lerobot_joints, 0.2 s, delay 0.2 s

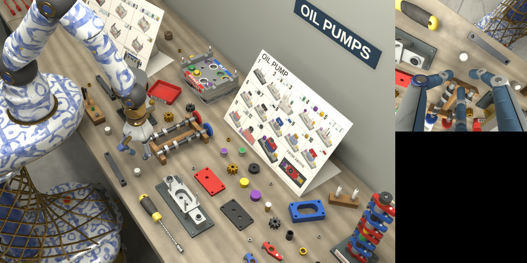R joints 54 30 4 126 -3 25 -138, 293 -281 104, 0 1 -100, 0 100 1, 35, tips 0 -25 146, 22 13 147, -23 13 146. Torso joints 583. Base. Camera -70 -1153 1236, 37 55 -74, 84 -55 1
{"j1.pos": 54.2, "j2.pos": 30.3, "j3.pos": 3.9, "j4.pos": 125.6, "j5.pos": -3.4, "j6.pos": 24.5, "j7.pos": -137.7, "grip.pos": 25, "thumb_x.pos": 0.0, "thumb_y.pos": -25.5, "thumb_z.pos": 146.0, "index_x.pos": 22.4, "index_y.pos": 12.6, "index_z.pos": 146.8, "middle_x.pos": -22.7, "middle_y.pos": 12.9, "middle_z.pos": 146.5, "t1.pos": 582.6, "forward.pos": 0.0, "left.pos": 0.0, "turn_left.pos": 0.0}

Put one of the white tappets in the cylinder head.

{"j1.pos": 56.8, "j2.pos": 34.2, "j3.pos": 3.2, "j4.pos": 127.7, "j5.pos": -4.8, "j6.pos": 18.7, "j7.pos": -139.6, "grip.pos": 25, "thumb_x.pos": 0.0, "thumb_y.pos": -25.6, "thumb_z.pos": 146.1, "index_x.pos": 22.5, "index_y.pos": 12.8, "index_z.pos": 146.9, "middle_x.pos": -22.4, "middle_y.pos": 12.5, "middle_z.pos": 146.5, "t1.pos": 582.7, "forward.pos": 0.0, "left.pos": 0.0, "turn_left.pos": 0.0}
